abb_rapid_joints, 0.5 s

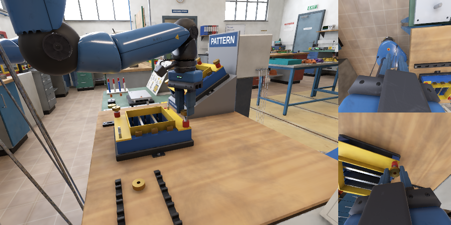R joints 14 -5 106 0 -101 -10, 394 -295 124, 0 0 -100, -8 -100 0, 29. L joints 19 -13 122 0 -109 21, 335 300 170, 1 0 -100, 64 -77 1, 22. Torso joints 842. Base. Camera -64 -588 313, 74 58 -34, 60 -80 -4
T_ROB_R: MoveAbsJ [14.2,-5.0,106.5,0.1,-101.2,-9.6], vmax, fine, tool0;
T_ROB_R: g_MoveTo 29.0;
T_ROB_L: MoveAbsJ [18.5,-13.0,122.3,0.3,-108.7,21.5], vmax, fine, tool0;
T_ROB_L: g_MoveTo 21.7;
Set_torso [841.6];
Set_base [0.0,0.0,0.0];

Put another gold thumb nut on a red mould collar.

T_ROB_R: MoveAbsJ [14.1,-4.8,104.5,0.0,-99.8,-9.1], vmax, fine, tool0;
T_ROB_R: g_MoveTo 0.0;
Set_base [0.1,-0.1,0.0];
